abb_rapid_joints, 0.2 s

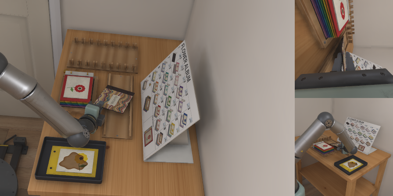R joints 21 36 9 105 78 72 -49, 595 81 56, 28 92 -28, 8 27 96, 10. Torso joints 330. Camera 633 -842 1093, 10 69 -72, 99 -1 13
MoveAbsJ [20.9,36.2,8.7,105.2,78.4,71.6,-49.2], vmax, fine, tool0;
g_MoveTo 10.0;
Set_torso [330.2];

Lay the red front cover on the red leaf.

g_MoveTo 0.0;
